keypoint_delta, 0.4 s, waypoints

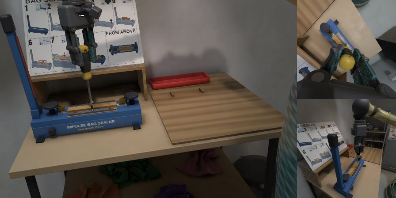R -202 194 783, 1 100 0, -73 1 -68, 31. Base. Camera 435, -3 40 92, 100 7 0

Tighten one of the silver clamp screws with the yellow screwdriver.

R496504500482501464517500538 B500500500
